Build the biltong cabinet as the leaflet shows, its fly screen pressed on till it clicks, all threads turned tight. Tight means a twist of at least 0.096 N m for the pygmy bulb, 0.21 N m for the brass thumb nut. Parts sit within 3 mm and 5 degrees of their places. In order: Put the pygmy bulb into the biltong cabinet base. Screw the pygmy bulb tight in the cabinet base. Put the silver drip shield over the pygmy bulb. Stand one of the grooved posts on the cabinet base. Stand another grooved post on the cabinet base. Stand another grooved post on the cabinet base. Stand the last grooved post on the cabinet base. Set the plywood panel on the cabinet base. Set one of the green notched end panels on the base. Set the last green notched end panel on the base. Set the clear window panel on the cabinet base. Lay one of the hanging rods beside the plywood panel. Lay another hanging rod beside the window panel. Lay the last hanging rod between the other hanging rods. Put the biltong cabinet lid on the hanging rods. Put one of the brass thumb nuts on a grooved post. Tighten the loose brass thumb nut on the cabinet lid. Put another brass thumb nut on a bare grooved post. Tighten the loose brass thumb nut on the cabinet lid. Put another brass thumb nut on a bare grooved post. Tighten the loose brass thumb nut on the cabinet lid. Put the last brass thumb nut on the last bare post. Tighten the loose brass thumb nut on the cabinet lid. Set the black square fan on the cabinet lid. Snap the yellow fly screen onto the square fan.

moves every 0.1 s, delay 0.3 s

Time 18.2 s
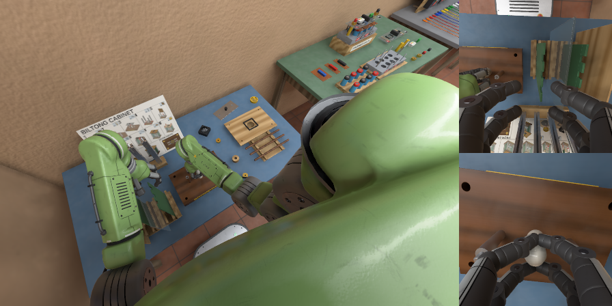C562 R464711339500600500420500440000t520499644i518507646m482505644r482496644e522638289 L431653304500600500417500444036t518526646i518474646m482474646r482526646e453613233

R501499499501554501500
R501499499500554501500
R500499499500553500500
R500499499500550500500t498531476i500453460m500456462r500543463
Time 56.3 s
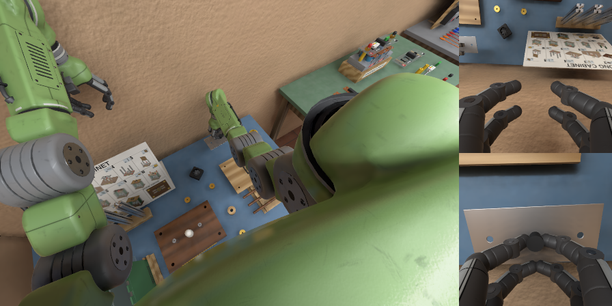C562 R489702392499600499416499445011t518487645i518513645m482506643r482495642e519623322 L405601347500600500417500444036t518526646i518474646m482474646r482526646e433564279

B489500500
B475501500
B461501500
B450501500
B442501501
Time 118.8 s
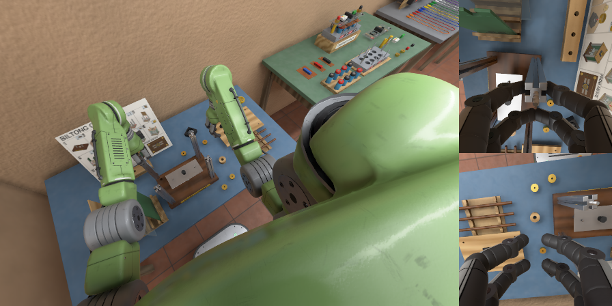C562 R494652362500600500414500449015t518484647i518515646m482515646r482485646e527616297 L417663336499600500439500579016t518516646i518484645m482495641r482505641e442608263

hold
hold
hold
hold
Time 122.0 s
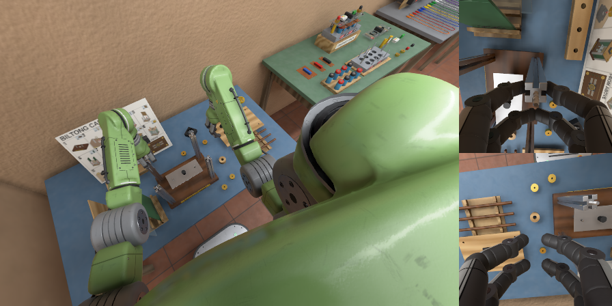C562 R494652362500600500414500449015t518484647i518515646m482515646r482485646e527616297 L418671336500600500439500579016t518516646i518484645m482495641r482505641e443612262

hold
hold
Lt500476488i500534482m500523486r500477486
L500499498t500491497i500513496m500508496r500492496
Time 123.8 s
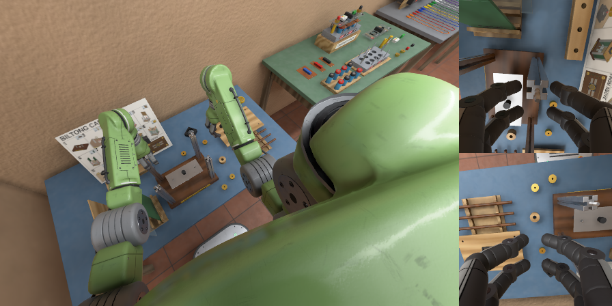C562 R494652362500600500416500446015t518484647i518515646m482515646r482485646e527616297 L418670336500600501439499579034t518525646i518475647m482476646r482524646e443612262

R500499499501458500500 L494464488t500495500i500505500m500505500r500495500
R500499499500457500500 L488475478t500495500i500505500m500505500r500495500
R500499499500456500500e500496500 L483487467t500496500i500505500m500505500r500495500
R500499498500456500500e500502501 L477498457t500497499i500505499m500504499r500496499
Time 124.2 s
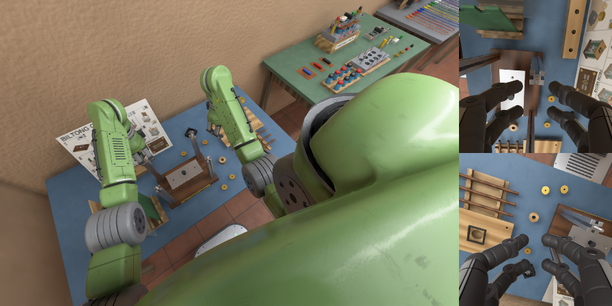C562 R494653362500600500448500414015t518484647i518515646m482515646r482485646e528611295 L418657335500600501439499579029t518522647i518477647m482477647r482523647e443607262

R500499498500456500500 L473505451t500487495i500519492m500519492r500481492
R500499499500457500500e500500501 L472508448t500497499i500505498m500504498r500495498
R500499499500456500500 L472508447t500490496i500515494m500515494r500485494
R500499499500456500500e500501501 L474506451t500506503i500491504m500492504r500508504
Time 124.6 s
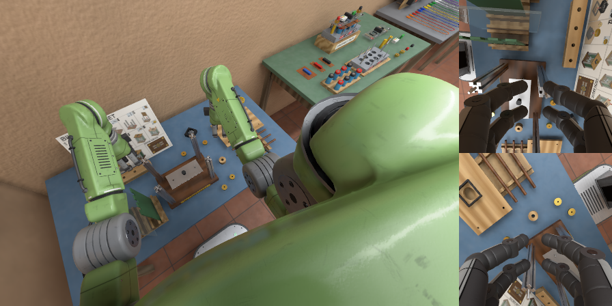C562 R494653362500600500510500401015t518484647i518515646m482515646r482485646e528609295 L411650323500600501439499579018t518516646i518483647m482483646r482517647e442605253

R501500499500456500500 L477503456i500491504e501507479
R501500500500457501500e500501500 L482500464e500507486
R500499500500456501500e500502501 L486499472e500506490
R500499499500456500500 L490499481
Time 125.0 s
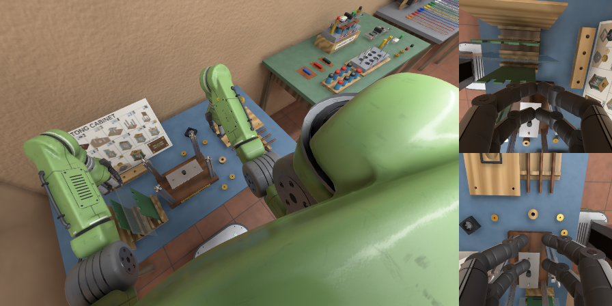C562 R494652362500600500568500427015t518484647i518515646m482515646r482485646e528608295 L400653302500600502439499579000t518509644i518494643m482493643r482507643e443608239

R501499499500457500500 L494499488
R501499499500458500500 L497499494499500500500
R501500499500459500500 L500500497
R501500499500465500500
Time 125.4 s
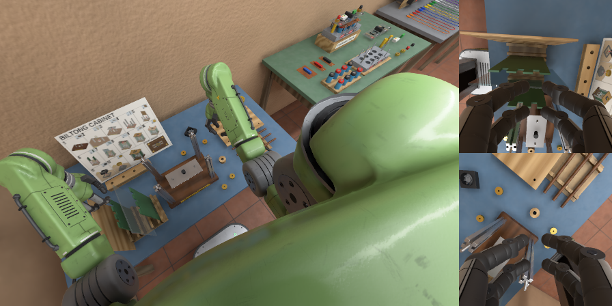C562 R494651362500600500598500482015t518484647i518515646m482515646r482485646e528607295 L393651290500600501439499579015t518515647i518485646m482485646r482515646e443609234

R500499499500473500500
R501499499501481500500
R501499499500489500500
R501500499500495500500
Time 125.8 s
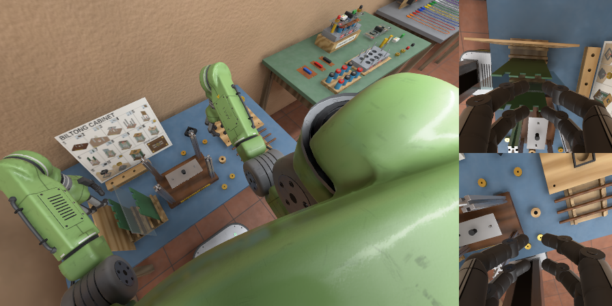C562 R494651362500600500592500539015t518484647i518515646m482515646r482485646e528603295 L393651288500600500439500579015t518515647i518484647m482485646r482515646e443608233

hold
hold
R500499499
B500501500
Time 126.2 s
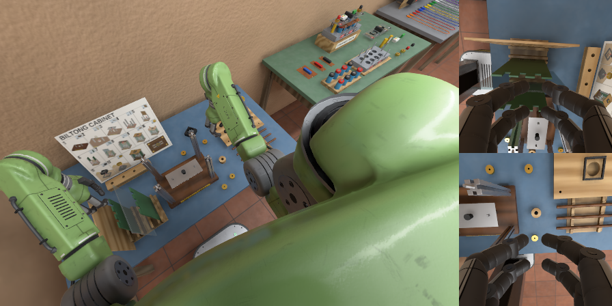C562 R494651362500600500583500556015t518484647i518515646m482515646r482485646e528603295 L393651288500600500439500579015t518515647i518484647m482485646r482515646e443608233

B497507500
B492518500
B487531500
B483542500
B479551500
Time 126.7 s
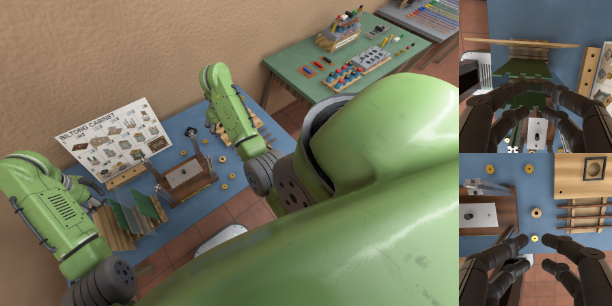C562 R494651362500600500583500556015t518484647i518515646m482515646r482485646e528603294 L392651288500600500439500579015t518515647i518484647m482485646r482515646e443608232

B477556500
B476557500
B477555500
B479550500
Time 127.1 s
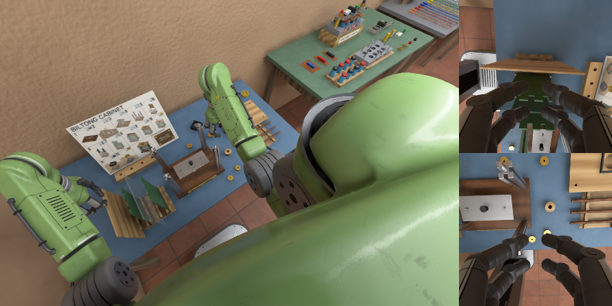C562 R493651361500600500583500556015t518484647i518515646m482515646r482485646e527603292 L392651287500600500439500579015t518515647i518484647m482485646r482515646e442608231

B483542500
B487531500
B492519500
hold
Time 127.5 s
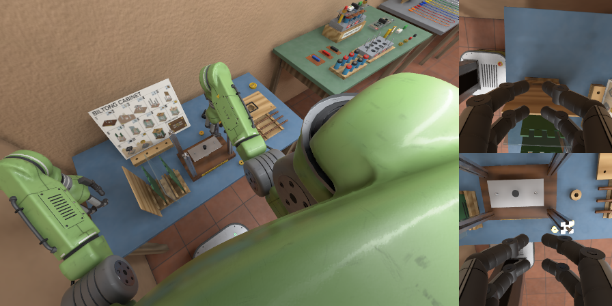C561 R495651363501600500583499556015t518484647i518515646m482515646r482485646e529603296 L393652289500600501439500579015t518515647i518484647m482485646r482515646e444609235

hold
hold
hold
hold
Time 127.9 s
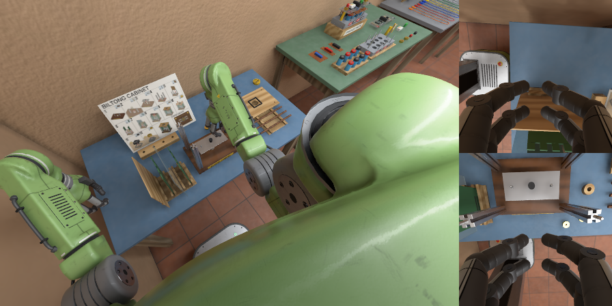C561 R495650363501600501583499556015t518484647i518515646m482515646r482485646e530603297 L394652290500600501439500579015t518515647i518484647m482485646r482515646e445609236

hold
hold
hold
hold
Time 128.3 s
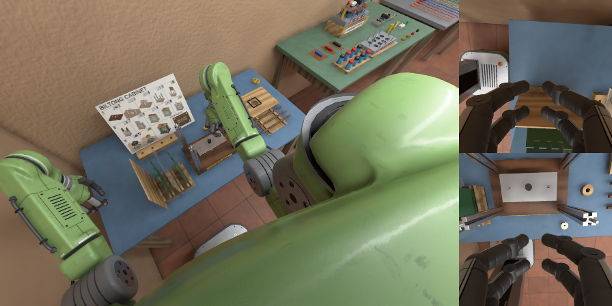C562 R494651362500600500583500556015t518484647i518515646m482515646r482485646e528603293 L392651288500600500439500579015t518515647i518484647m482485646r482515646e443608232

hold
R495500498
R485500494
R472500489
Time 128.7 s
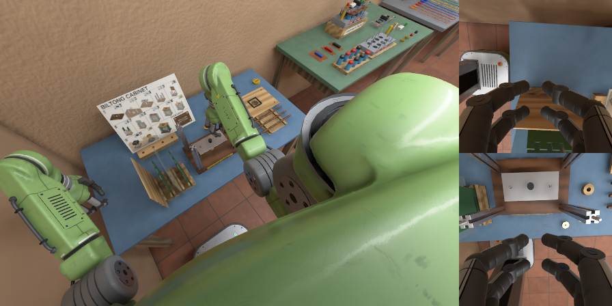C561 R494651362501600500583499556015t518484647i518515646m482515646r482485646e529603295 L393652289500600500439500579015t518515647i518484647m482485646r482515646e444609234

R461501486
R452502483
R446502482
R444503482
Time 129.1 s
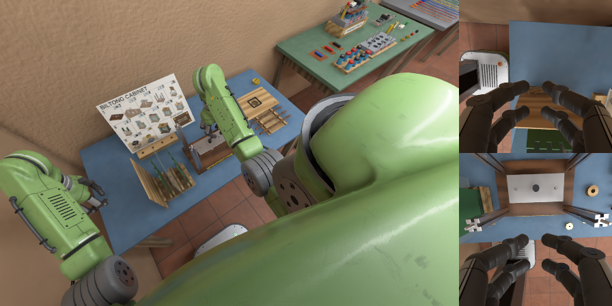C562 R487651360501600500583499556015t518484647i518515646m482515646r482485646e526603295 L393651288500600500439500579015t518515647i518484647m482485646r482515646e443608233

R443504482
R443505481
R444505481
R444506481
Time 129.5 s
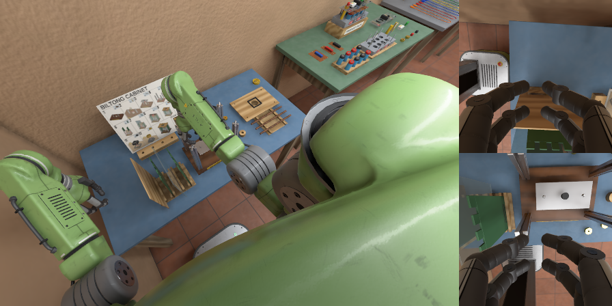C562 R466652353501600500583499556015t518484647i518515646m482515646r482485646e517604297 L393652288500600500439500579015t518515647i518484647m482485646r482515646e443608233

R444506481
R444507481
R445507482
R449506484
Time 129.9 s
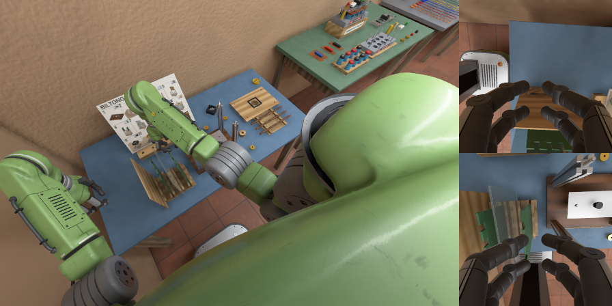C562 R441655345502600500583499556015t518484647i518515646m482515646r482485646e503604300 L393651288500600500439500579015t518515647i518484647m482485646r482515646e444608233

R454505485
R463504488
R472503491
R482502494
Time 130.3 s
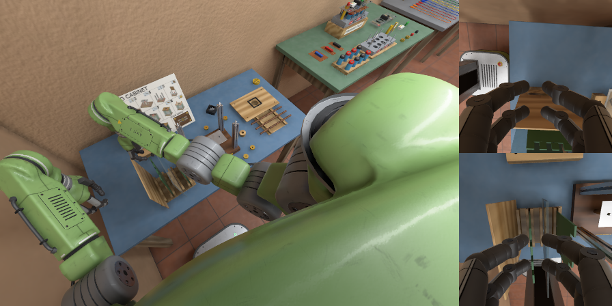C562 R418658337502600500583498556015t518484647i518515646m482515646r482485646e486600301 L393652288500600500439500579015t518515647i518484647m482485646r482515646e444608233

R490500497
hold
R500499500
R502500500
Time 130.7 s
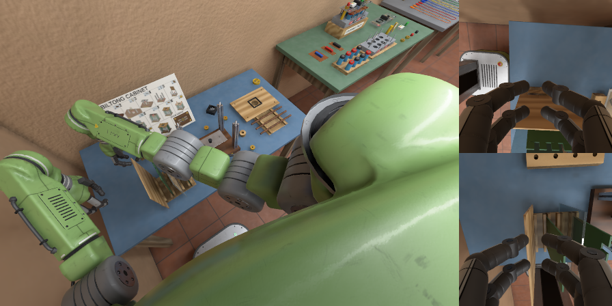C562 R405660333502600500583499556015t518484647i518515646m482515646r482485646e475594302 L393652288500600500439500579015t518515647i518484647m482485646r482515646e444608233

hold
R502501499
R501506496501499499500
R501513493502498498500
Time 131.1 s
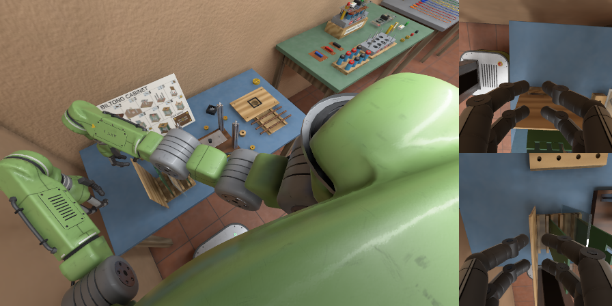C562 R403660333501600500583499556015t518484647i518515646m482515646r482485646e474594302 L393652288500600500439500579015t518515647i518484647m482485646r482515646e444608233

R501517494
R501519496501499499500
R501519497
R502519498t500503500i500498500m500498500r500502500
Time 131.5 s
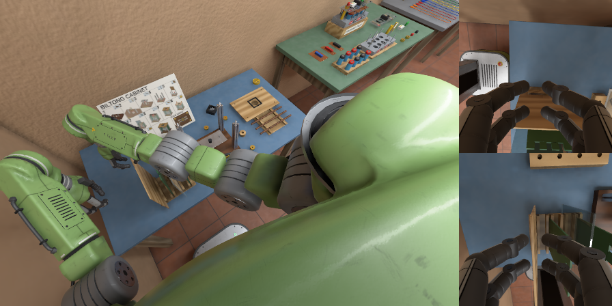C562 R403663331502600501582497557015t518484647i518515646m482515646r482485646e473594301 L393652288500600500439500579015t518515647i518484647m482485646r482515646e444608233

R502515500t500505500i500496500m500496500r500504500
R502510500r500505500e499507501 Le499499501
R502505499t500505500i500496500m500496500r500505500
R502502499t500505500i500496500m500496500r500505500
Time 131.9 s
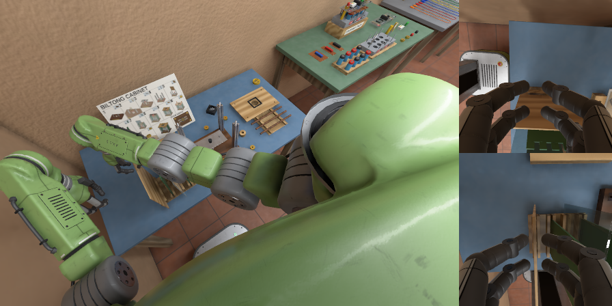C562 R403672330504600502581496558014t518485647i518515646m482515646r482485646e472596300 L393652288500600500439500579015t518515647i518484647m482485646r482515646e444608233

Rt500505500i500496500m500496500r500505500
Rt500501500i500496500m500495500r500505500
Rt500507496i500490495m500490495r500510495
Rt500521487i500470481m500470481r500529481
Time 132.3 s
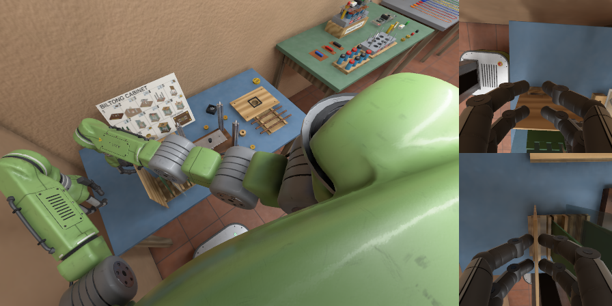C562 R403674330503600502581496558004t518491647i518511646m482511646r482491647e472597300 L393651288500600500439500579015t518515647i518484647m482485646r482515646e444607233

Rt500533476i500457465m500457464r500543463
Rt500535474i500454461m500454460r500546459
Rt500534475m500455461r500545460
hold
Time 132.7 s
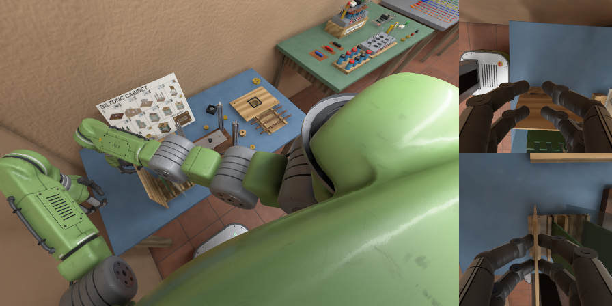C562 R403674330503600502581496558000t518494646i518508645m482508646r482494646e472597300 L393651288500600500439500579015t518515647i518484647m482485646r482515646e444607233

R503497499
R503497500
R503498500
hold
hold
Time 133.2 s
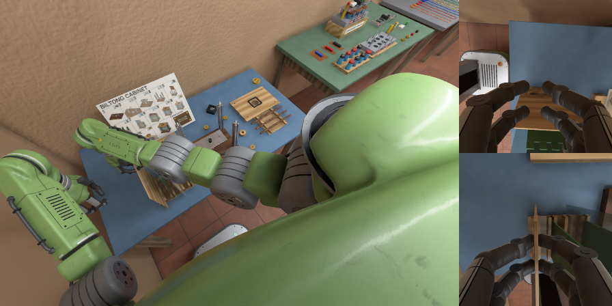C562 R403674330503600503581496558000t518495645i518508645m482508645r482494645e472598300 L393651288500600500439500579015t518515647i518484647m482485646r482515646e444607233

hold
R502493499
R502486499
R502476500
R502468500
